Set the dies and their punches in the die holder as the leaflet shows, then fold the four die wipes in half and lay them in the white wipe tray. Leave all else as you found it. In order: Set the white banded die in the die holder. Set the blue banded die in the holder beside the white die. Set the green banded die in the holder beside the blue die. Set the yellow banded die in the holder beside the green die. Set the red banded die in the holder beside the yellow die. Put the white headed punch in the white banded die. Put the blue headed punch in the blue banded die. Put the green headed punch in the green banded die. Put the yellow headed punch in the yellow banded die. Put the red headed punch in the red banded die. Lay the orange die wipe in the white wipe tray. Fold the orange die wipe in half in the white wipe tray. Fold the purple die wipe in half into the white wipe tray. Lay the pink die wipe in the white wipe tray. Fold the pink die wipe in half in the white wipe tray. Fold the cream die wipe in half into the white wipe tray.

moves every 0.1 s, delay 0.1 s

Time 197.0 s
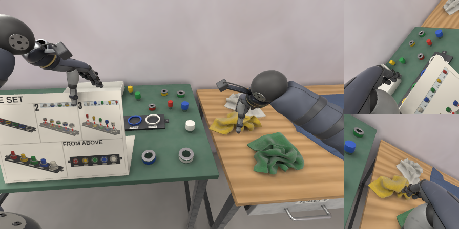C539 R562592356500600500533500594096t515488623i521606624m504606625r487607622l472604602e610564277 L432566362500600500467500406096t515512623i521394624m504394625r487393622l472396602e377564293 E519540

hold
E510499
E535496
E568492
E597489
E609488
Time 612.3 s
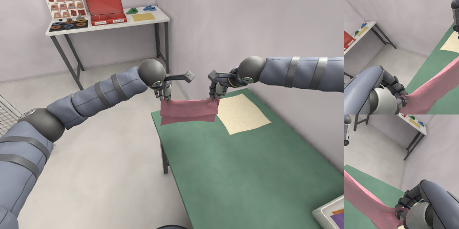C547 R545605371493600500482499598000t517547622i521558626m504554625r487549622l472551609e612535296 L497605369507600501490502400000t513456622i519444625m504445625r487451622l472448610e419576312 E500548

hold
hold
hold
hold
hold
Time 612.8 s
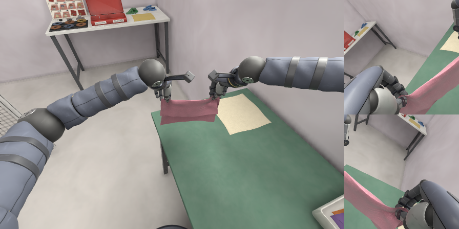C547 R545605371493600500482499598000t517547622i521558626m504554625r487549622l472551609e612535296 L497605369507600501490502400000t513456622i519444625m504445625r487451622l472448610e419576312 E500548

hold
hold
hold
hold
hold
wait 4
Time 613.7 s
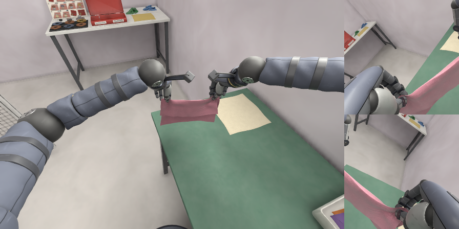C547 R545605371493600500482499598000t517547622i521558626m504554625r487549622l472551609e612535296 L497605369507600501490502400000t513456622i519444625m504445625r487451622l472448610e419576312 E500548

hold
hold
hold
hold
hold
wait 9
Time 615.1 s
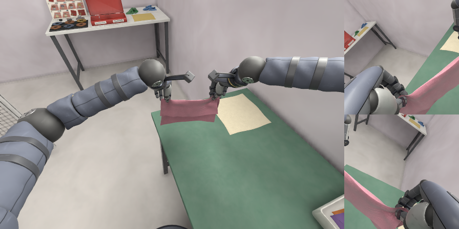C547 R545605371493600500482499598000t517547622i521558626m504554625r487549622l472551609e612535296 L497605369507600501490502400000t513456622i519444625m504445625r487451622l472448610e419576312 E500548

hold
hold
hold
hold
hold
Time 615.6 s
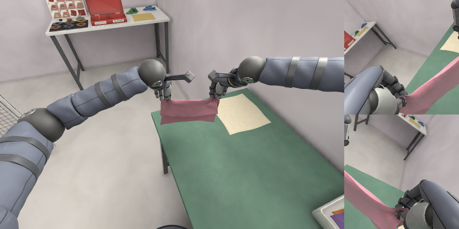C547 R545605371493600500482499598000t517547622i521558626m504554625r487549622l472551609e612535296 L497605369507600501490502400000t513456622i519444625m504445625r487451622l472448610e419576312 E500548

B500500498
B500500492
B500500484
B500500476
R502500500 L502500499 B500500468
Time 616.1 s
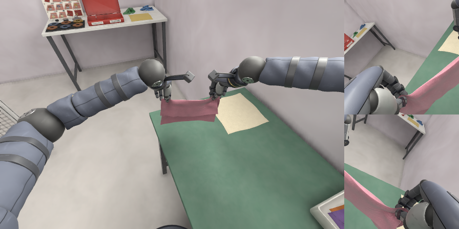C547 R545605371493600500482499598000t517547622i521558626m504554625r487549622l472551609e613535295 L497605369507600501490502400000t513456622i519444625m504445625r487451622l472448610e420576313 E500548

B500500461
R502500499 B500500455
L501499500 B500500448
B500500442
B500500437
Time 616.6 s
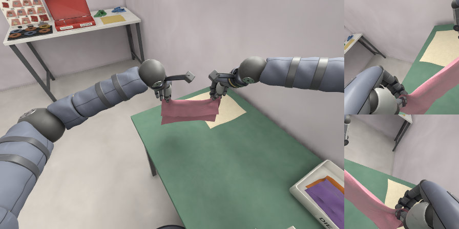C547 R546605371493600500482499598000t517546622i521558626m504554625r487549622l472551609e614535293 L498605369507600501490502400000t513456622i519444625m504444625r487451622l472448610e422576314 E500548

B500500433
L501500499 B500500428
B500500424
R501499499 B500500422
B500500420
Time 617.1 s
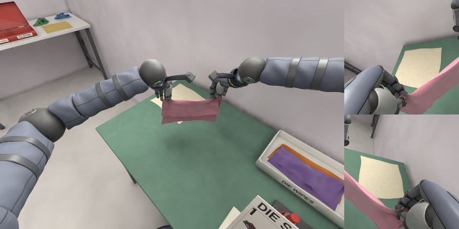C547 R546605371493600500482499598000t517546622i521558626m504554625r487549622l472551609e615535292 L498605369507600501490502400000t513456622i519444625m504444625r487451622l472448610e422576315 E500548

B500500419
B500500418
B500500418
B500500419
B500500421
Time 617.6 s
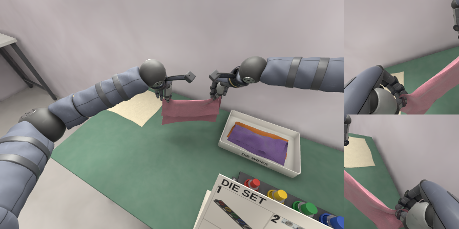C547 R546605371492600500482499598000t516546622i521558626m504554625r487549622l472551609e615535292 L498605369507600501490501400000t513456622i519444625m504444625r487451622l472448610e422576315 E500548

B500500424
B500500427
B500500431
B500500436
R499500500 B500500441
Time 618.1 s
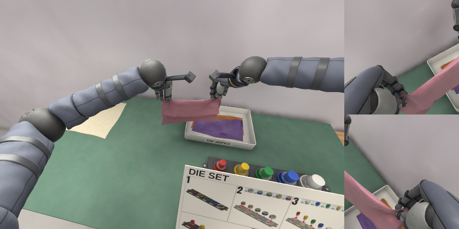C547 R546605371492600500482499598000t517546622i521558626m504554625r487549622l472551609e614535293 L498605369507600501490502400000t513455622i519444625m504444625r487451622l472448610e421576314 E500548

B500500447
L499500500 B500500453
B500500460
L498500500 B500500467
R498500500 B500500474
